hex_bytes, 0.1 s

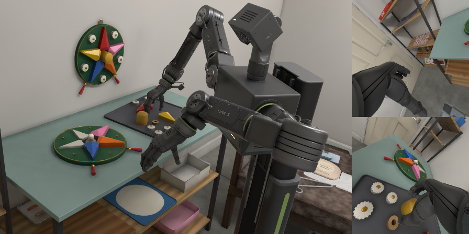R -25 742 1566, -2 100 1, -83 -1 -56, 53, tips 13 6 104, 20 72 105, 5 72 105, -9 33 56, -18 32 50. L 17 573 869, 0 100 0, 95 0 30, 81, tips 13 10 103, 18 -89 104, 3 -90 105, -11 -90 102, -24 -88 86. Base. Camera 831, 5 44 90, 99 -10 0

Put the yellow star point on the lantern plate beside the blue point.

7B26DA84F8008107AD56D800800800800800800800800800800800800800800800800800800800800800000800800800800800800800800800800800800800800800800800800
